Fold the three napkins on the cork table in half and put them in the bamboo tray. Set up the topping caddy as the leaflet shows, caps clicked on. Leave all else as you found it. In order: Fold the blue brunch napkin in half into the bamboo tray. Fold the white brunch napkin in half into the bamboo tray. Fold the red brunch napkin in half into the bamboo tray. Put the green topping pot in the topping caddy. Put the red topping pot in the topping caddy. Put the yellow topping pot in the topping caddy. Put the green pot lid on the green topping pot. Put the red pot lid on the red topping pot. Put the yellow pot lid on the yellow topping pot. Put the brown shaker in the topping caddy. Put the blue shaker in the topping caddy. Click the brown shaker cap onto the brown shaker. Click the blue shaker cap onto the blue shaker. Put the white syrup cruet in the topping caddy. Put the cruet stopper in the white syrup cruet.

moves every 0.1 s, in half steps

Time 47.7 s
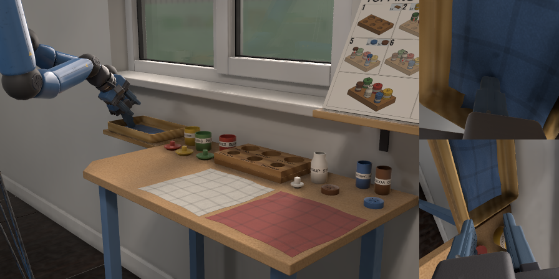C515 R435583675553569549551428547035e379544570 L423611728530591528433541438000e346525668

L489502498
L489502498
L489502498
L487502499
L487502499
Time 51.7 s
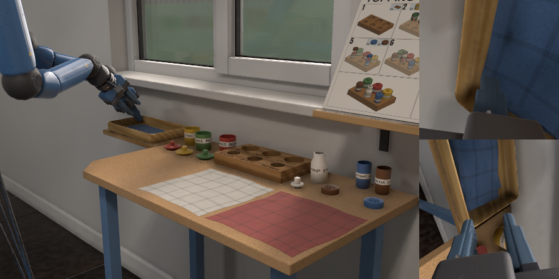C515 R434583675553569549551428547035e379544570 L430605734544581540441559445000e346526667

Re501524501 Le488534492
Re500530503 Le487542491
Re502532504 Le488544492
Re502536504 Le488546492
Re503536506 Le490546493
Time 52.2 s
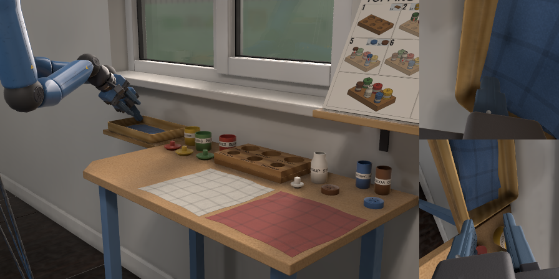C515 R434583675553569549551428547035e379552571 L430605734544581540441559445000e342537665

Re502536507 Le493542493
Re502532507 Le494538495
R500500500e502528507 L500500500e497532497
Re502520504 L500500500e499524499
R500500500 Le499514499
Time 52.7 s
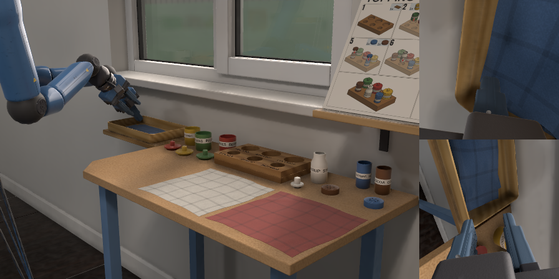C515 R434583675553569549551428547035e379560572 L430605734544581540441559445000e341547663

hold
hold
R500500500
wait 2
L506502505
L510504512
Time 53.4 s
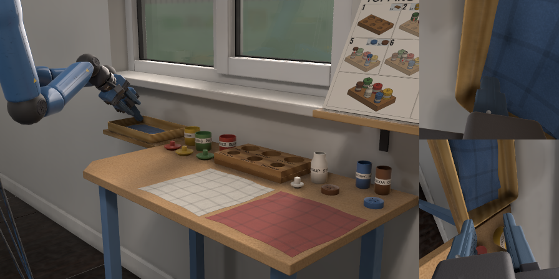C515 R435583675553569549551428547035e379561573 L430605734544581540441559445000e341547664

L515506519
L519510521
L518510519
L512510514
L507510507
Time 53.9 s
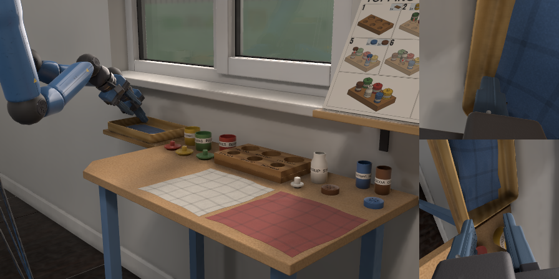C515 R435583675553569549551428547035e379561573 L435608739544581540441559445000e348541669

L504512504
L503510503
L500508500
L500504500
hold
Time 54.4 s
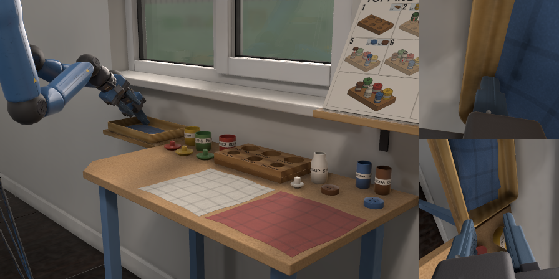C515 R435583675553569549551428547035e379561573 L436611740544581540441559445000e349538671

L500498500
hold
hold
L500502500
L500504500
L500504500
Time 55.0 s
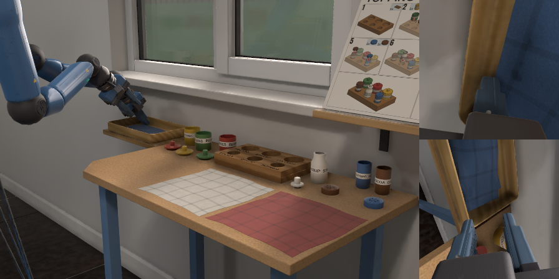C515 R435583675553569549551428547035e379561573 L436611740544581540441559445000e350538671

L499506499
L499506499499500501500
hold
hold
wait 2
L494506500
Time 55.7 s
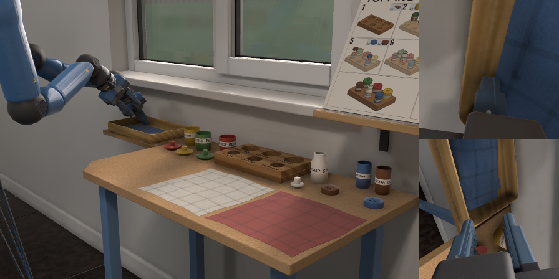C515 R434583675553569549551428547035e379561573 L436611740543581540441559445000e350538671

L492506500
L489506500
L487506499
L486506501
L489506500
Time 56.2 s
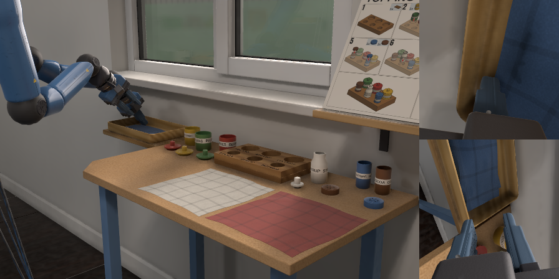C515 R435583675553569549551428547035e379561573 L434611741544581540441559445000e348540670

L489506500
L489506500
L489506500
L487506499
L487506499
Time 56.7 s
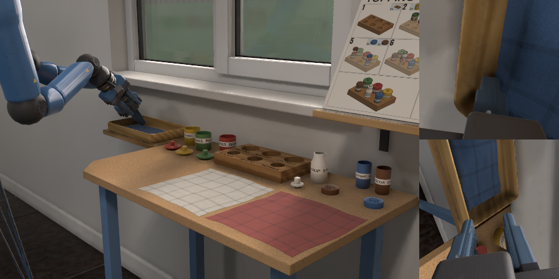C515 R435583675553569549551428547035e379561573 L431611741544581540441559445000e345542670

L489506500
L489506500
L489506500
L492506500
hold
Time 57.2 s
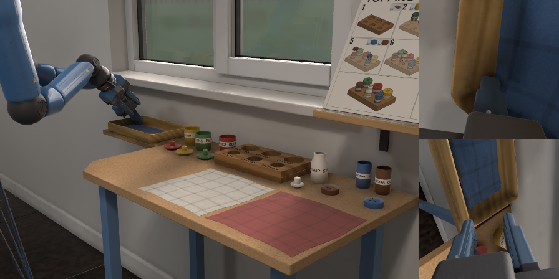C515 R435583675553569549551428547035e379561573 L429611741544581540441559445000e344543669

hold
L496500499
L497492497500500503500
L500480497
L500472494
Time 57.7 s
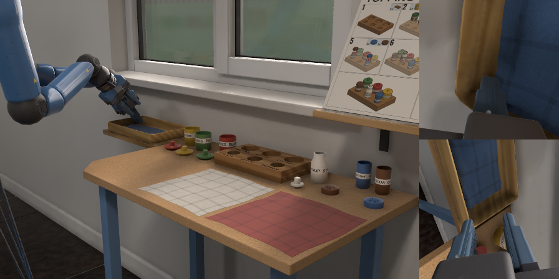C515 R435583675553569549551428547035e379561573 L429608741543581540440558445000e343544668

L497472486499500501500
L492474476496500504500
L485476464493500507500
L478476453492500509500
L474478440489500512500
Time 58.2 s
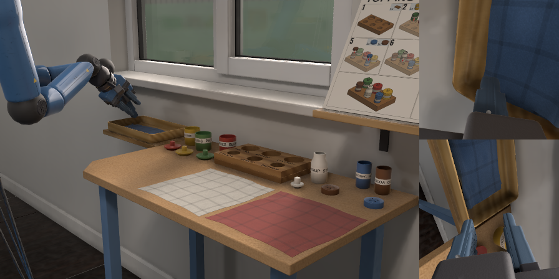C515 R435583675553569549551428547035e379561573 L425601731538586535437552442000e339548663

L469480433488500513500
L472486442489500512500
L479492455492500509500
L488496478
L497498494
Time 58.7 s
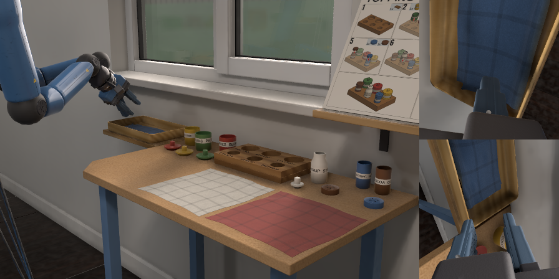C515 R435583675553569549551428547035e379561573 L419598720531591529433543439000e335552657

L500500500499500501500
hold
R500500497 L500498497500500500510
R498502487496500504500 L491492486500500500508
R495506473490500510506 L482486472497500503518
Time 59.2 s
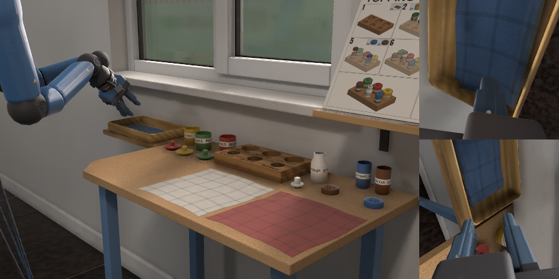C515 R434584673551572547553430549035e379561572 L418597717530591528433541438002e335553657

R491510456485500516500 L473480456496500504500
R491512445482500519510 L468476443495500506524
R492514441482500522500 L465482435493500507500
R494518439482500522504 L468488432493500507525
R496518439481500520500 L471496432492500509500
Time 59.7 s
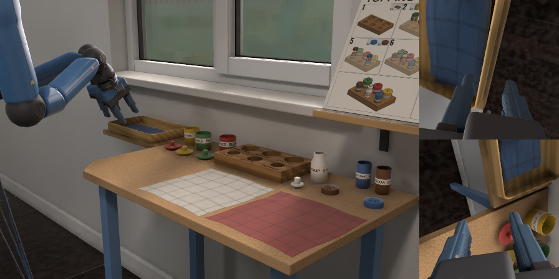C515 R432588658536587534564451559049e380561569 L409592701525594523431534436036e328557649

R498518438479500519503 L475502430492500509507
R499520439479500519500 L478504427490500510500
R499520439482500519503 L479506426489500509507
R501522438482500519500 L485508423488500510500
R503522438482500519504 L486512418489500512506
